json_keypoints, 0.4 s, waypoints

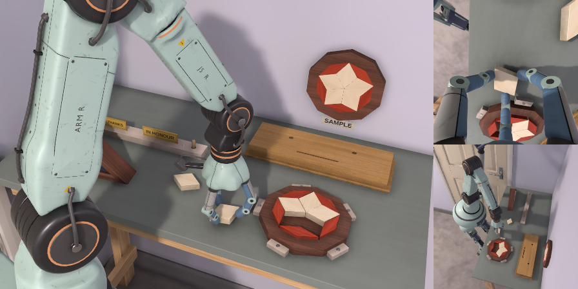R 290 -74 911, 1 0 -100, 100 4 1, 44, tips 0 -29 146, 27 16 146, -26 15 146. Base. Camera -283 -524 1621, 62 51 -59, 64 -77 1
{"arm": {"points": [289.7, -73.9, 1030.7, 258.4, -75.0, 910.5, 322.5, -72.5, 910.9], "thumb": [0.0, -29.3, 146.3], "index": [26.7, 15.5, 146.4], "middle": [-26.0, 14.7, 146.2]}, "base": [0.0, 0.0, 0.000]}

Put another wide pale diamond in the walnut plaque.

{"arm": {"points": [282.9, -91.3, 1068.5, 280.4, -99.3, 946.3, 328.6, -95.5, 954.9], "thumb": [0.0, -24.2, 144.8], "index": [19.9, 11.4, 143.7], "middle": [-19.9, 11.0, 143.8]}, "base": [-0.1, -0.1, 0.000]}
